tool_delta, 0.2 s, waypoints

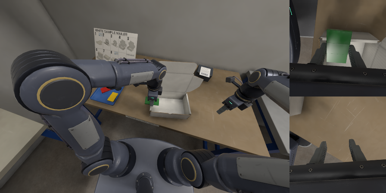R 422 462 242, 0 100 0, 91 0 41, 50. L 43 483 317, 0 100 0, 13 0 99, 49. Base. Head 6 54. Camera 614, 0 81 58, 100 0 0

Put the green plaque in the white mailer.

R500500500 L434506500500500499491 B500500500
